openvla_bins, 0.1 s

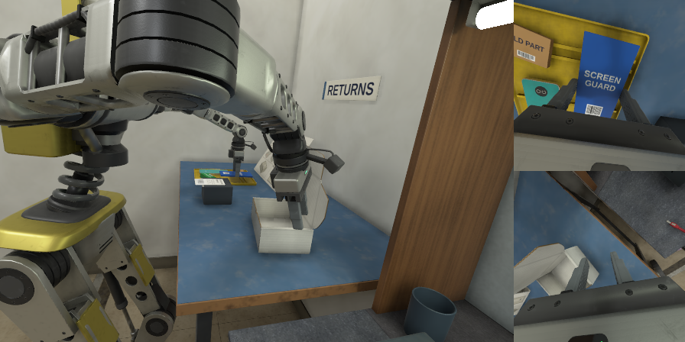R 93 98 548, 20 89 41, -36 46 -81, 40. L -106 6 1292, -10 96 26, 22 28 -93, 77. Base. Camera 1174, 10 -96 -25

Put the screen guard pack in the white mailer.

128 128 128 128 128 128 93 135 127 110 124 143 134 172 128 128 128
